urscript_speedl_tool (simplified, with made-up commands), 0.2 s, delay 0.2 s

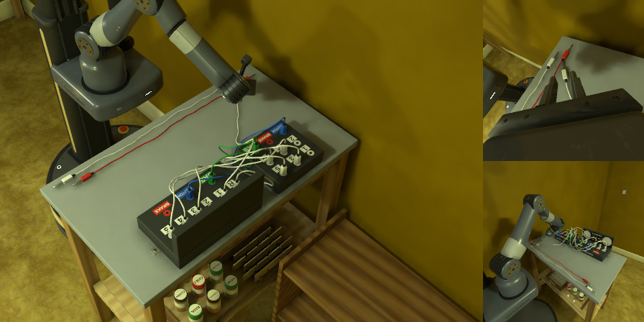R 21 1254 1411, 7 63 77, 100 -1 -8, 27. Base. Camera 2144, 2 75 66, 100 -2 0

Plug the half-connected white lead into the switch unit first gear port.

speedl(in_tool([-0.015, 0.000, 0.018, -0.01, 0.00, 0.00]), a=5)
rq_move(193)
set_base([0.000, 0.000, 0.00])
